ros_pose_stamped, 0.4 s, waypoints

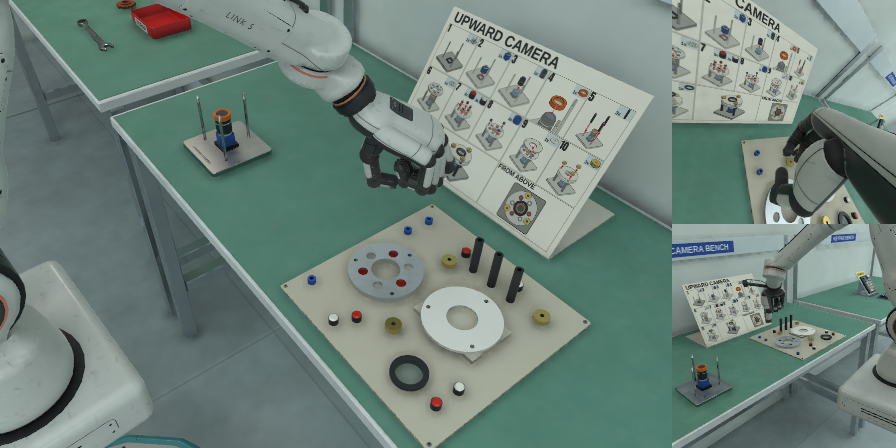R 678 -74 106, 3 -2 -100, 70 -72 3, 11, tips 24 44 155, 25 89 157, 9 62 106, -14 57 94, -30 55 85. Camera 101 -565 720, 48 56 -68, 76 -65 0
pose: {position: {x: 0.6780, y: -0.0736, z: 0.1063}, orientation: {x: 0.926, y: 0.376, z: 0.013, w: 0.013}}
gripper: {position: 0.0106}
thumb: {thumb_x: 0.0242, thumb_y: 0.0436, thumb_z: 0.1547}
index: {index_x: 0.0249, index_y: 0.0894, index_z: 0.1568}
middle: {middle_x: 0.0093, middle_y: 0.0617, middle_z: 0.1057}
ring: {ring_x: -0.0139, ring_y: 0.0571, ring_z: 0.0941}
little: {little_x: -0.0304, little_y: 0.0554, little_z: 0.0848}

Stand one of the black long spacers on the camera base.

pose: {position: {x: 0.7059, y: -0.2118, z: 0.0888}, orientation: {x: 0.937, y: 0.347, z: 0.024, w: 0.013}}
gripper: {position: 0.0112}
thumb: {thumb_x: 0.0241, thumb_y: 0.0436, thumb_z: 0.1549}
index: {index_x: 0.0249, index_y: 0.0890, index_z: 0.1567}
middle: {middle_x: 0.0092, middle_y: 0.0618, middle_z: 0.1059}
ring: {ring_x: -0.0143, ring_y: 0.0572, ring_z: 0.0938}
little: {little_x: -0.0296, little_y: 0.0554, little_z: 0.0843}
